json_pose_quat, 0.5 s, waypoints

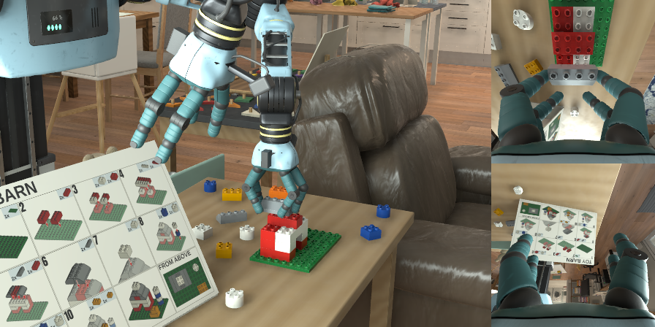R 530 -235 381, -39 -4 -92, 10 -99 0, 112, tips 19 -66 131, 19 66 131, -19 66 131, -19 -66 131. L 434 196 121, 1 0 -100, 100 9 1, 58, tips 19 36 131, 19 -38 131, -19 -23 130, -19 23 130. Base. Camera 1071 -958 626, -50 81 -30, 85 52 1
{"right": {"position": [0.530, -0.235, 0.381], "rotation": [0.008, 0.978, 0.052, -0.200], "gripper": 0.112, "thumb": [0.019, -0.066, 0.131], "index": [0.019, 0.066, 0.131], "middle": [-0.019, 0.066, 0.131], "ring": [-0.019, -0.066, 0.131]}, "left": {"position": [0.434, 0.196, 0.121], "rotation": [0.002, 0.673, 0.739, 0.001], "gripper": 0.058, "thumb": [0.019, 0.036, 0.131], "index": [0.019, -0.038, 0.131], "middle": [-0.019, -0.023, 0.130], "ring": [-0.019, 0.023, 0.130]}, "base": [0.000, 0.000, 0.000]}

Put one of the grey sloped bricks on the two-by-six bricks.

{"right": {"position": [0.531, -0.235, 0.381]}, "left": {"position": [0.433, 0.199, 0.109], "rotation": [-0.001, 0.672, 0.741, 0.001], "gripper": 0.043, "thumb": [0.019, 0.028, 0.130], "index": [0.019, -0.026, 0.130], "middle": [-0.019, -0.025, 0.130], "ring": [-0.019, 0.025, 0.130]}}
